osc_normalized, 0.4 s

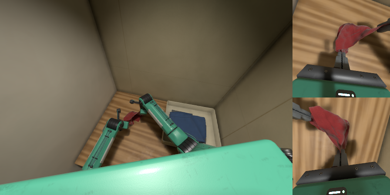R 586 -44 127, 15 14 -98, 98 -15 13, 2. L 523 96 101, 43 -19 -88, -34 -94 4, 2. Base. Head -9 52. Camera 129 -11 905, 61 -9 -79, -15 -99 0

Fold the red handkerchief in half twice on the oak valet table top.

[-0.077, -0.093, 0.151, -0.017, -0.067, 0.054, 0.92, -0.029, -0.054, 0.191, 0.334, -0.177, -0.209, 1.00, 0.000, 0.000, 0.000, 0.000, 0.000]
